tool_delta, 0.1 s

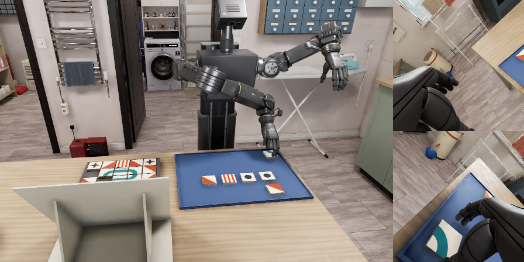R 322 578 1013, 0 100 0, 16 0 -99, 65, tips 12 0 105, 20 78 105, 6 78 106, -8 34 56, -18 33 50. L 506 288 1005, 0 100 0, -13 0 99, 81, tips 13 10 103, 18 -89 104, 3 -90 105, -11 -90 102, -24 -88 86. Base. Camera 1475, 0 44 90, 100 0 0

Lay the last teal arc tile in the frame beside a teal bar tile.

R502500517500500499479t500511500i500489500m500488500r500500500l500500499 L500500500 B500500500
